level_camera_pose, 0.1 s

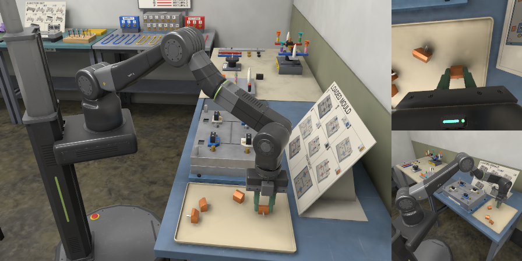R 186 661 716, 0 100 0, 99 0 -11, 30. Base. Camera 687, -1 49 87, 100 2 0
R546665429500600500599500489030 B500500500

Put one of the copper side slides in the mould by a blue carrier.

R547663430500600500599500487018
